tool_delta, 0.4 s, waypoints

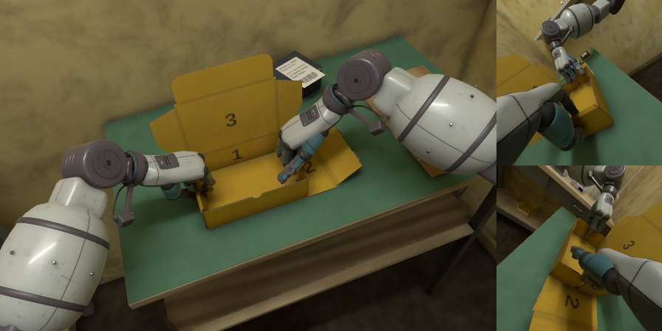R 58 677 566, 1 99 12, -99 2 -13, 0, tips 84 118 98, 32 62 90, 7 62 93. L -180 662 481, 6 98 19, -87 15 -46, 0, tips 20 -46 151, 26 -73 154, 9 -56 79. Base. Camera 710, -8 77 64, 99 10 0

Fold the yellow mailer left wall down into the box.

R502499512502501499500t500500500i501499501m501500503 L502500518501500500500t505472488i503528487m500501500 B500500500
